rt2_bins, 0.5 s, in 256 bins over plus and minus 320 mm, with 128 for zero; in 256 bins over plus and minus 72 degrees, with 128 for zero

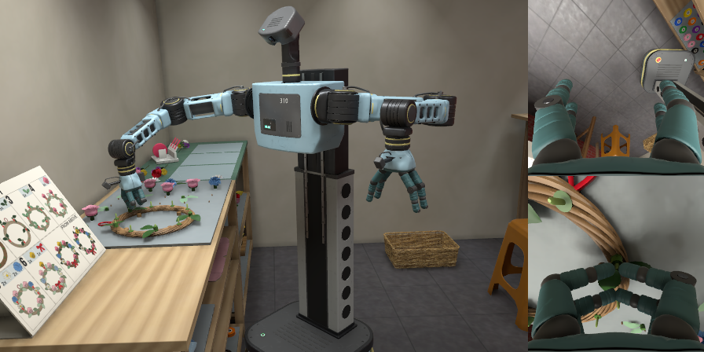R 505 -342 33, -10 1 -99, -16 -99 0, 3, tips 19 -9 109, 19 11 109, -19 6 108, -19 -6 107. L 202 500 159, 0 0 -100, 0 -100 0, 112, tips 19 66 131, 19 -66 131, -19 -66 131, -19 66 131. Base. Camera 1160 1072 513, -65 -72 -25, -74 68 -5

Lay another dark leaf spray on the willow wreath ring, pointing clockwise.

0 128 128 131 128 128 128 236 128 124 129 128 133 131 128 131 129 128 125 129 128 128 128 128 128 128 0 128 128 128 128 128 128 128 128 128 128 128 128 128 128 128
